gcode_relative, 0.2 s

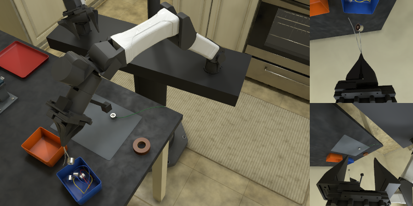R 213 -153 205, 37 51 -78, -56 79 26, 75. L 646 49 228, 83 -17 -53, 20 98 1, 0. Camera 894 413 876, -56 -25 -79, -40 92 0

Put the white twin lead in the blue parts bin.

G4 P0
